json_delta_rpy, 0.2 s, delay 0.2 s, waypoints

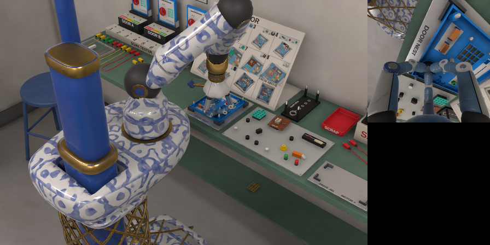R 371 -25 23, 0 0 -100, 100 1 0, 10, tips 0 -14 133, 11 6 133, -12 6 133. Base. Camera -719 -900 1061, 57 54 -61, 68 -73 -2

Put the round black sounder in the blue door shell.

{"arm": {"position": {"x": 0.0, "y": 0.2, "z": 5.2}, "rotation": {"roll": 0.2, "pitch": -0.1, "yaw": -0.6}, "grip": 0.16, "thumb": {"thumb_x": 0.0, "thumb_y": -7.9, "thumb_z": -0.2}, "index": {"index_x": 8.5, "index_y": 4.5, "index_z": -0.2}, "middle": {"middle_x": -6.6, "middle_y": 4.5, "middle_z": 0.0}}, "base": {"forward": 0.4, "left": 0.4, "turn_left": 0.0}}
